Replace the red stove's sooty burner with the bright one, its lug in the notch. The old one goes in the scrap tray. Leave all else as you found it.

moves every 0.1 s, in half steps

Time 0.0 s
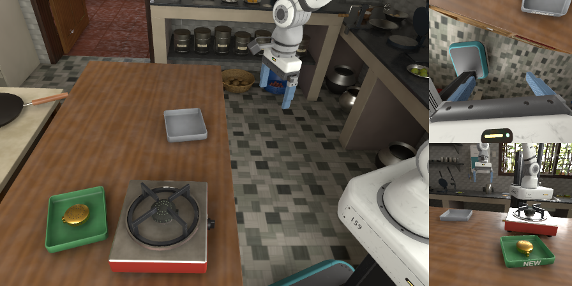C541 R545614435500600499460500592110e589494380

hold
B502500495
B507500481
R500500500 B513500460
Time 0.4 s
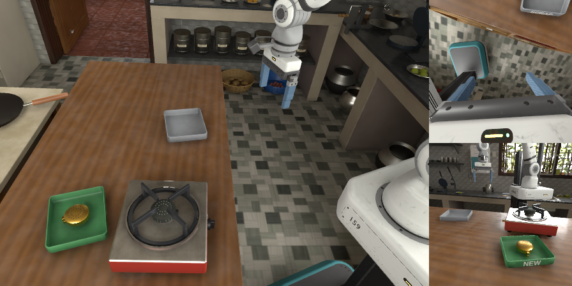C541 R545613436499600499462500592110e588494380

B519499439
B523499421
R502500502 B525499412
B523499410
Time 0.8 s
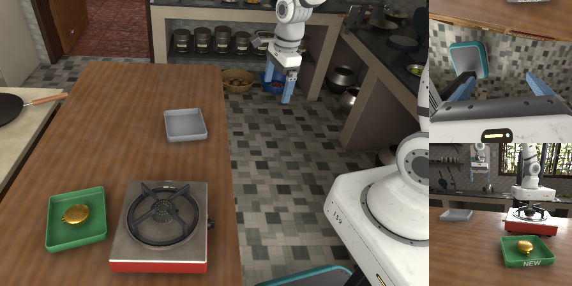C541 R549614444500600499475500597110e584494383

B520499415
B514499431
R498500501 B507498453
hold
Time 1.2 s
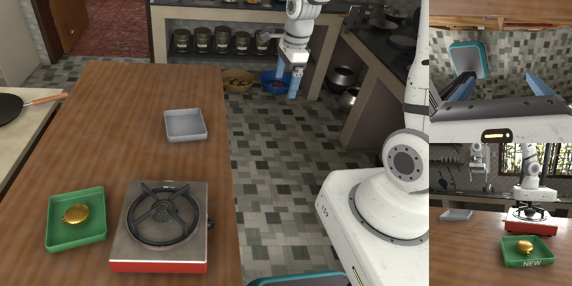C541 R556614450499600499487501599110e583494385

hold
R497500499
hold
hold
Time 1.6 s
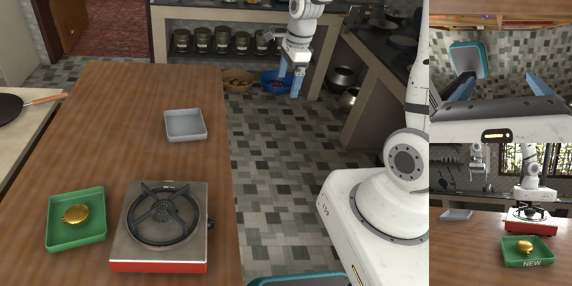C541 R557613451499600499489500599110e583494386

hold
hold
R486500486500500500460 B500500500
R470500466500498500460
R448502443500494500460
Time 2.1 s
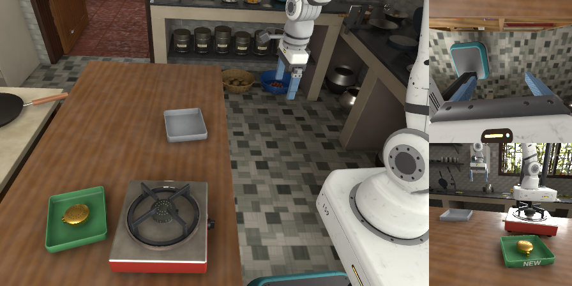C541 R554614447500600500488500599101e583493384

R434502429500492500460
R424504420500488500460
R420502415500484500460
R422504412500480500460
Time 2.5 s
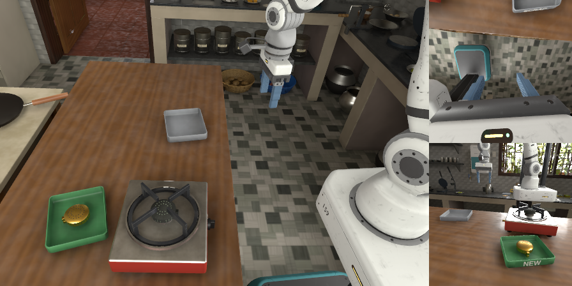C541 R539614430500600500479500598065e579491377

R422502412498480501465
R420502415499480503500
R420504415499480503500
R420504413500480500500
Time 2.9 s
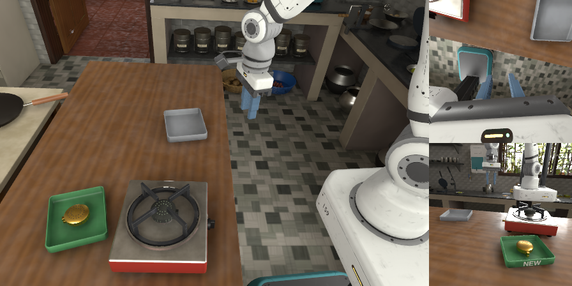C541 R523615413500600500465500594034e574491370

R420504413500480500500
R418502414498480501500
R420502413498480501500
R420502413498480501500
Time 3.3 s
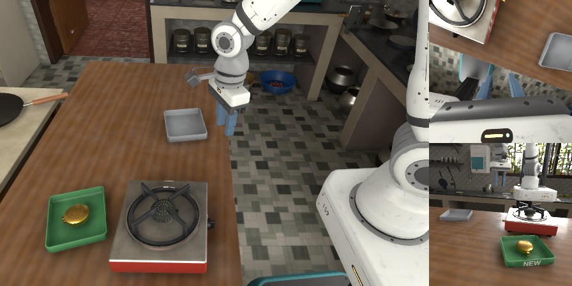C541 R508615395501600500453500588034e567491365

R420504413498480501500
R418504414498480501500
R418504414501480502500
R420504413501480502500
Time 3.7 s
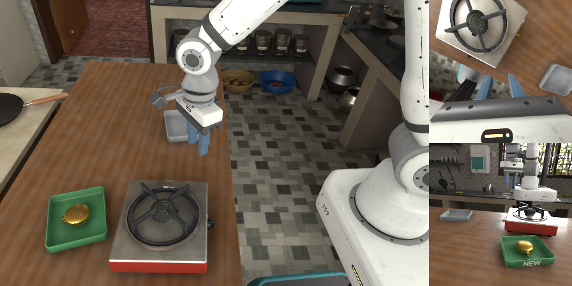C541 R492616377500600500441500581034e559494360

R420502413498480501500
R420506415498480501500
R421510417498482501500
R426520419500488500500
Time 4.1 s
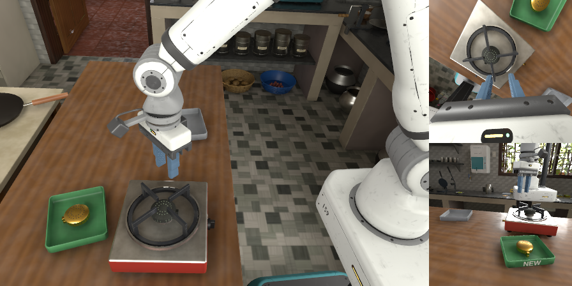C541 R476618360500600500431500573034e548498354

R434528427500492500500
R454534451
R475534473
R493520492499500503500
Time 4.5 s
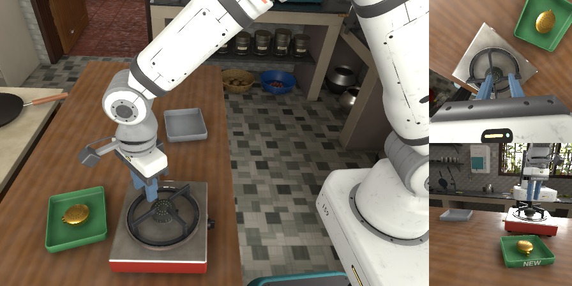C541 R468624351501600500429500571034e539504350

R497508499
hold
hold
R506502489500500500490
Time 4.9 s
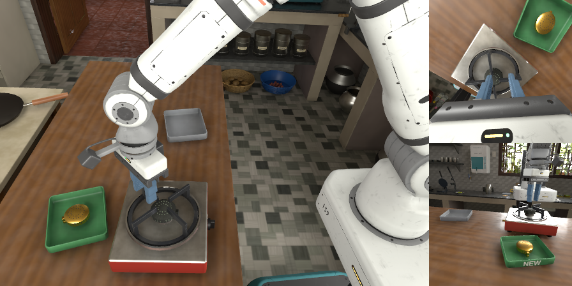C541 R468625351500600500430500571034e538505350

R512508476
R515520471500498500500
R512530476
R506536489
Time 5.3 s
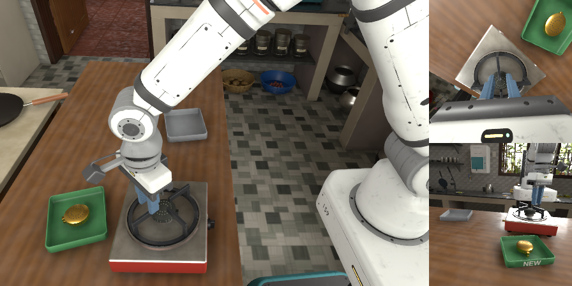C541 R471629346500600500429500570024e537505348

R502536495
R502532499
R502524499
R502514499
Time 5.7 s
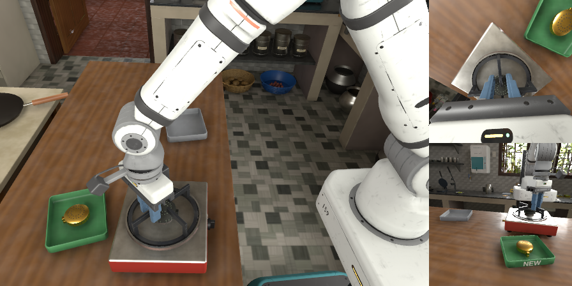C541 R471635346500600500429500570024e534508348

hold
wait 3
R500500500500500500476
hold
hold
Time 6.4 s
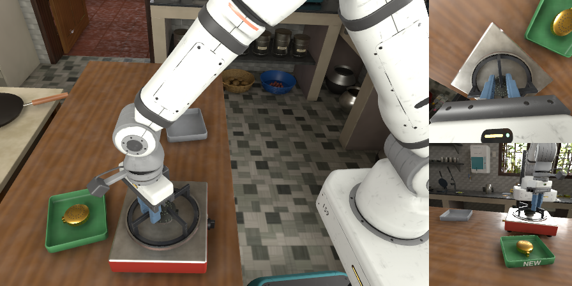C541 R471636346500600500429500570018e534508347

hold
hold
hold
R500496500
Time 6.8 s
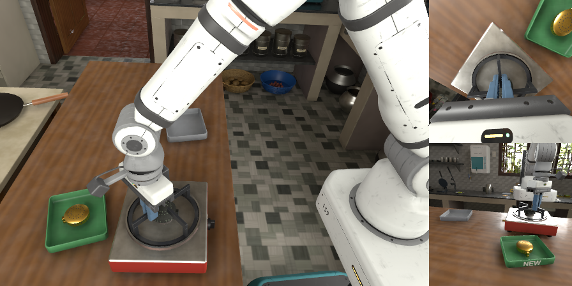C541 R471636346500600500429500570006e534508347

R501482502
R500462506
R505440524500502500500
R510428548500506500500
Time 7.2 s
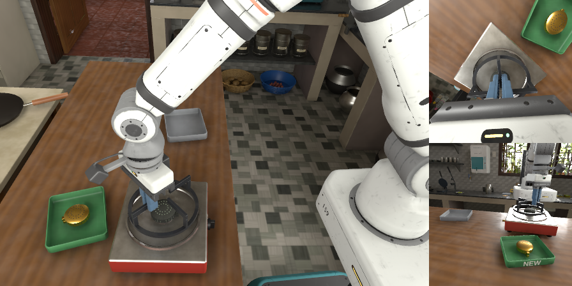C541 R471628348500600500430500571006e537505348

R517442577500512500500
R521466599500516500500
R524488613501518497500
R523496616501520497500
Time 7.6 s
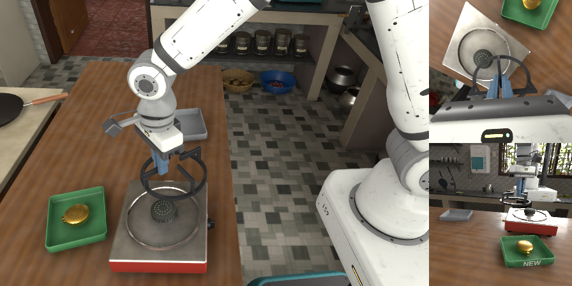C541 R475621368500600499438501578006e544501356

R525498615502520499500
R525500615502520499500
R525504615502520499500
R523512611502518499500
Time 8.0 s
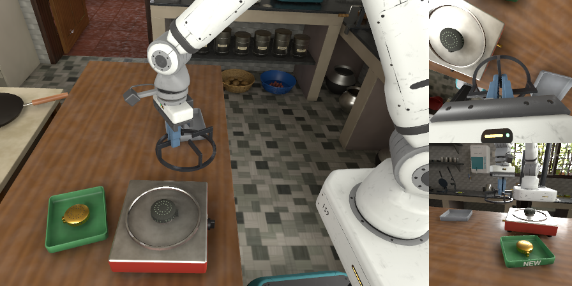C541 R479622391500600499449500586006e545502367

R520538597502518499500
R517566579500518500500
R511590551500516500500
R506594528502512499500
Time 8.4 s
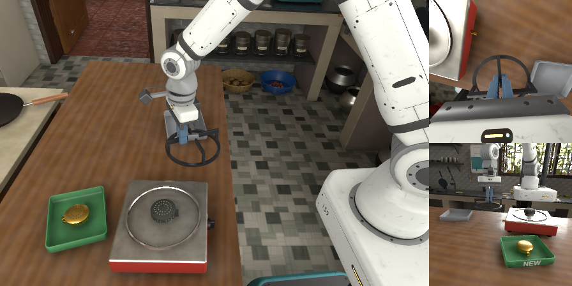C541 R482636406499600499460500591006e540508377

R504576509502508499500
R501552502
R500524500
hold
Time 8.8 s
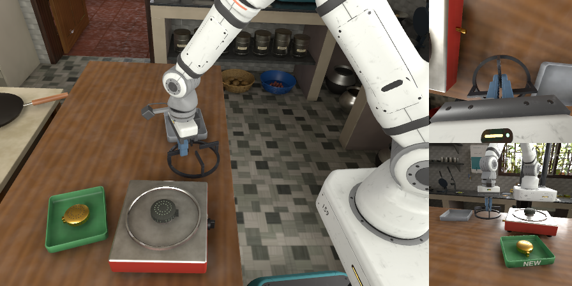C541 R482646407500600500462500592006e534515381

hold
hold
R502498499499500498500
hold
hold
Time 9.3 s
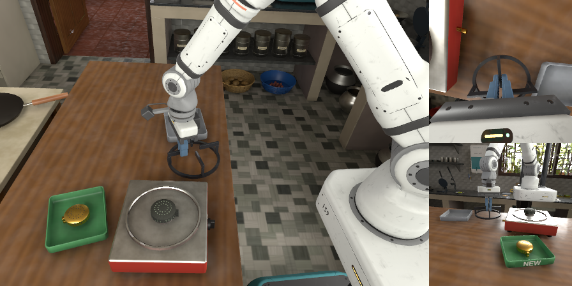C541 R482646406500600500462501592006e534515381

R500510500
R500522500
R500528500
R500520500
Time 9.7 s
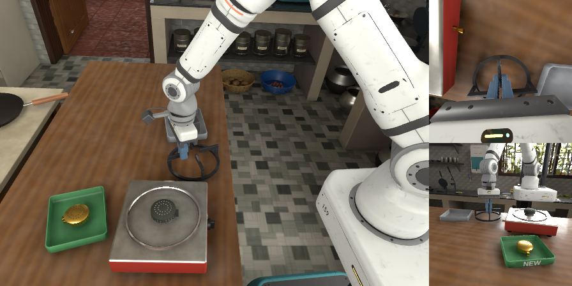C541 R482650406500600500462501592006e532517382

R500508500
hold
hold
R500502500500500500540
R500500500500500500540
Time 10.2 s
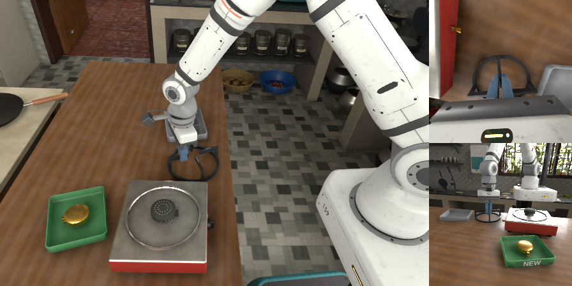C541 R482651406500600500462500592006e532518382

R500498500500500500540
R500494500500500500540
R502476499500500500540
R501456497500502500540
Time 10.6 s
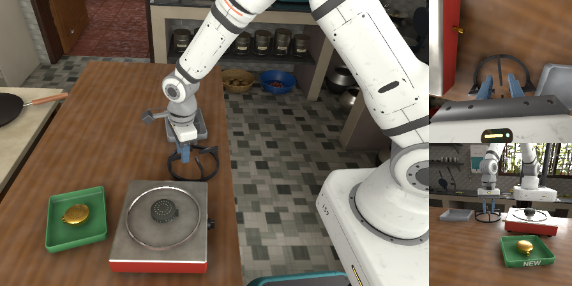C541 R482648406500600500462500592038e533517382

R500428483500506500540
R496416461500512500534
R492426428500518500500
R489450404500522500500
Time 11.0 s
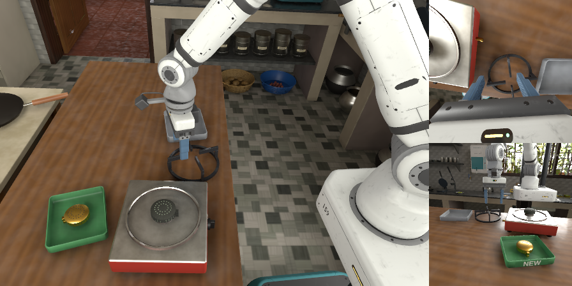C541 R481634396500600500471500596074e540508374

R487476387500524500500
R485492382500524500500
R487500381500524500500
R485500382500524500500
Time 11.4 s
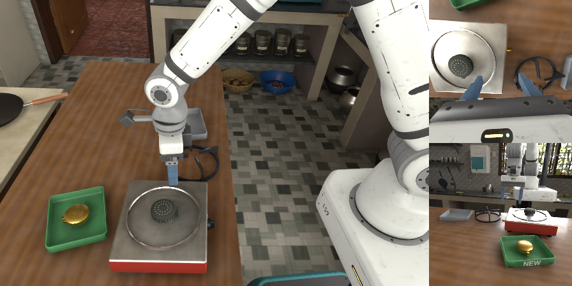C541 R479632373500600501487499599076e540504362

R486498385498522501500
R487500394498518501500
R490500418498512501500
R494500445
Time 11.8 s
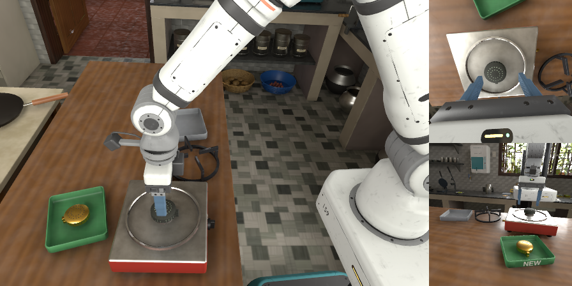C541 R477632354500600500499500600076e539504352

R498500473498502501500
hold
R500500500
R501500502500500500500
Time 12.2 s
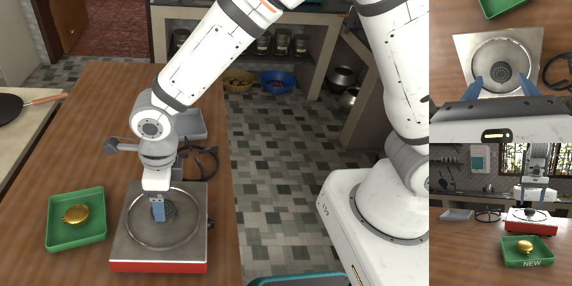C541 R476632351500600500499500600076e539504350

hold
R500500500
R498506501
R498522501
R501536502
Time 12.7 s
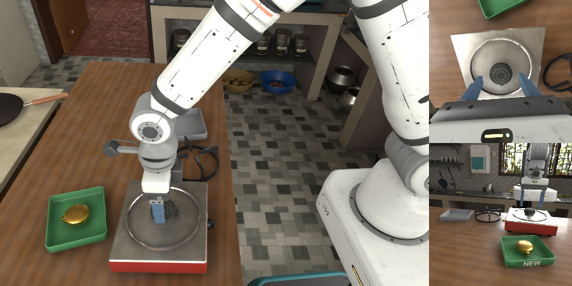C541 R476635351500600500499500600076e538505350

R501544502
R501540502
R500532500
R500520500
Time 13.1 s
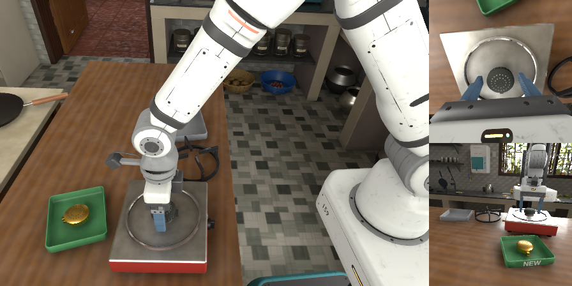C541 R476642352500600500499500600076e533509351

hold
hold
hold
R502500499500502500460
R502500499500502500460
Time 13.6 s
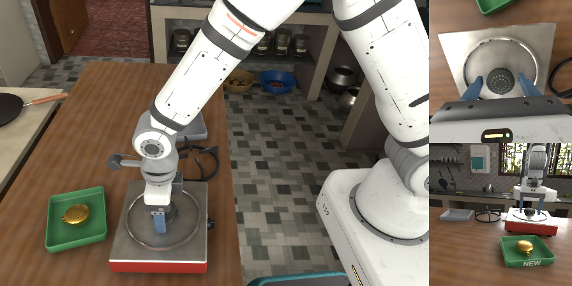C541 R476643352500600500500500600072e532510351

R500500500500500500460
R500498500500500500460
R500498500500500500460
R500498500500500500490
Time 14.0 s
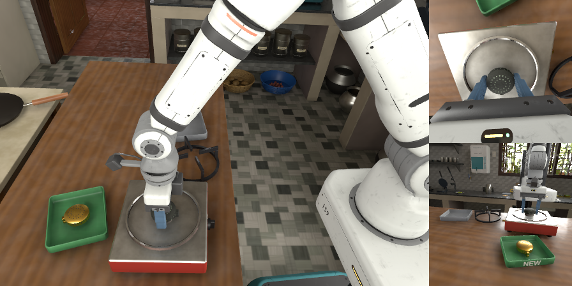C541 R476643352500600500500500600055e532509351

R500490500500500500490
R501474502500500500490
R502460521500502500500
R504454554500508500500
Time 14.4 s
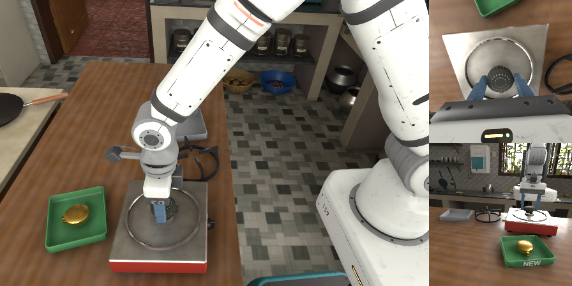C541 R476637354500600500501500600059e535507351

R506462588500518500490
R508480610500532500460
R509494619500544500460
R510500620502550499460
